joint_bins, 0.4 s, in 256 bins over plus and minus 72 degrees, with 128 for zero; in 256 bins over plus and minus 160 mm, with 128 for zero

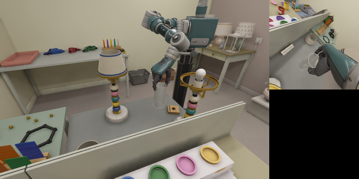R joints 108 42 -121 76 69 -75 94, 674 -326 334, 0 0 -100, 58 -82 0, 34, tips 15 14 124, 15 81 125, 6 45 63, -10 42 56, -22 41 51. Torso joints 752. Base. Camera 1248 -399 659, -85 -8 -52, -9 100 -1

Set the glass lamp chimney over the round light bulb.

145 126 134 135 137 113 120 51 128 128 128 128 128 128 128 128 128 128 129 127 128 129 128 128 128 128 128
